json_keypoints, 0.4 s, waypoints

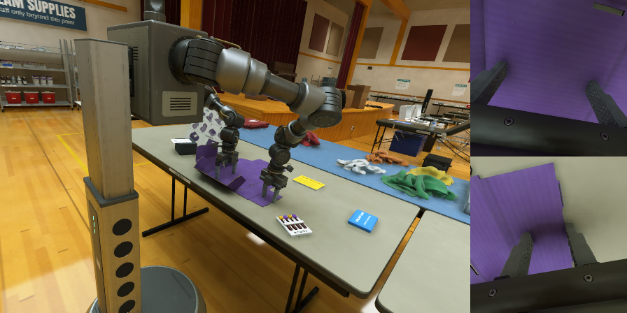R 447 -259 814, 0 6 -100, 5 -100 -6, 45. L 437 25 815, 0 0 -100, 100 5 0, 106. Base. Camera -331 -813 1319, 66 67 -33, 74 -67 11
{"right": {"points": [447.2, -266.2, 933.8, 445.5, -226.4, 816.0, 448.7, -291.1, 812.0]}, "left": {"points": [437.1, 24.8, 934.8, 500.2, 28.5, 814.8, 373.9, 22.2, 814.7]}, "base": [0.0, 0.0, 0.000]}

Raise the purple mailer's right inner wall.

{"right": {"points": [449.0, -255.3, 960.8, 446.8, -215.1, 843.4, 450.1, -278.9, 838.9]}, "left": {"points": [436.9, 25.2, 922.7, 500.1, 28.5, 802.8, 373.7, 22.5, 802.7]}, "base": [-0.1, 0.0, 0.000]}
